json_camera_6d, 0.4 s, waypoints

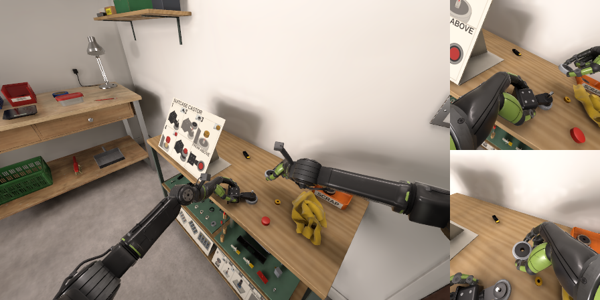R 188 95 700, -47 47 75, 60 -45 66, 28, tips 15 17 124, 15 76 126, 7 43 65, -10 41 58, -21 41 53. L 37 175 706, 82 50 27, -9 57 -81, 45, tips 17 -17 124, 25 -77 125, 8 -77 125, -10 -43 56, -22 -41 51. Base. Camera 574, 0 -83 -56
{"right": {"position": [0.188, 0.095, 0.700], "rotation": [-0.649, -0.757, 0.072, 0.600, -0.452, 0.660], "gripper": 0.028, "thumb": [0.015, 0.017, 0.124], "index": [0.015, 0.076, 0.126], "middle": [0.007, 0.043, 0.065], "ring": [-0.010, 0.041, 0.058], "little": [-0.021, 0.041, 0.053]}, "left": {"position": [0.037, 0.175, 0.706], "rotation": [0.563, -0.646, -0.515, -0.088, 0.573, -0.815], "gripper": 0.045, "thumb": [0.017, -0.017, 0.124], "index": [0.025, -0.077, 0.125], "middle": [0.008, -0.077, 0.125], "ring": [-0.010, -0.043, 0.056], "little": [-0.022, -0.041, 0.051]}, "base": [0.000, 0.000, 0.000]}

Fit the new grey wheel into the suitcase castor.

{"right": {"position": [0.150, 0.146, 0.654], "rotation": [-0.692, -0.721, 0.023, 0.521, -0.478, 0.707], "gripper": 0.013, "thumb": [0.016, 0.032, 0.122], "index": [0.016, 0.062, 0.123], "middle": [0.007, 0.045, 0.063], "ring": [-0.010, 0.043, 0.056], "little": [-0.021, 0.042, 0.051]}, "left": {"position": [0.038, 0.184, 0.710], "rotation": [0.571, -0.645, -0.507, -0.087, 0.567, -0.819], "gripper": 0.030, "thumb": [0.021, -0.071, 0.099], "index": [0.021, -0.048, 0.116], "middle": [0.005, -0.048, 0.113], "ring": [-0.010, -0.043, 0.056], "little": [-0.021, -0.041, 0.051]}, "base": [0.000, 0.000, 0.000]}
